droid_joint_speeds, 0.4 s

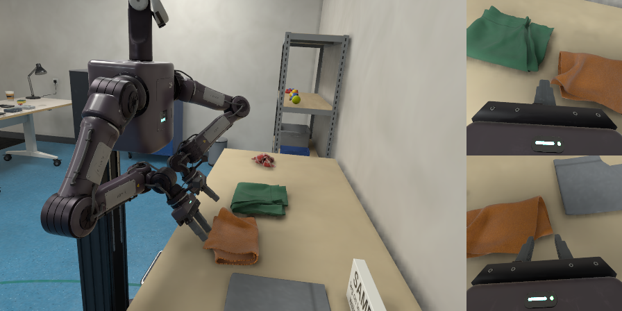R joints -4 43 -80 134 83 -53 -1, 307 -136 891, 64 -1 -76, -1 -100 0, 42. L joints 74 30 -147 133 -7 -101 152, 286 154 876, 73 14 -66, 19 -98 0, 0. Torso joints 796. Base. Camera 477 -1002 1417, -11 95 -29, 99 13 6

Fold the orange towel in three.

[-0.04, -0.10, 0.02, -0.05, 0.03, 0.04, -0.08, 0.62, 0.03, 0.00, 0.01, 0.02, -0.06, 0.04, 0.00, 0.84, -0.001, 0.000, 0.000, 0.000]
